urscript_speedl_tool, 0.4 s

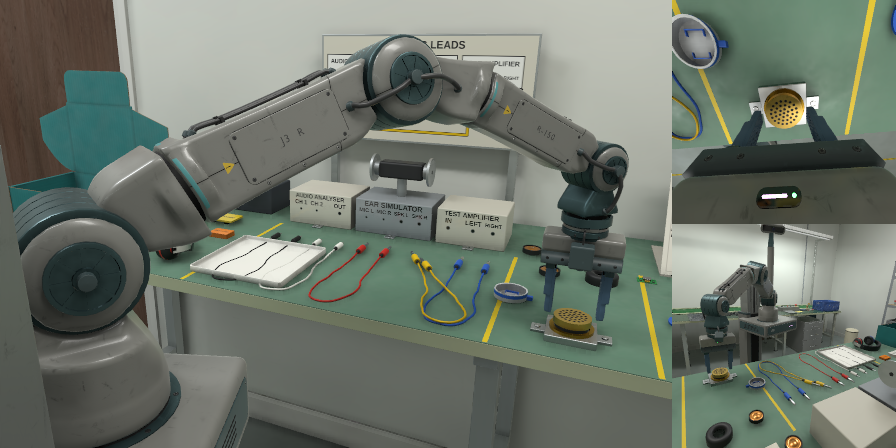R 373 381 778, 1 100 -1, 91 -1 -42, 63. Camera 430, 0 30 95, 100 -1 0

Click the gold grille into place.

speedl(in_tool([0.000, 0.000, -0.001, 0.00, 0.00, 0.00]), a=5)
rq_move(176)
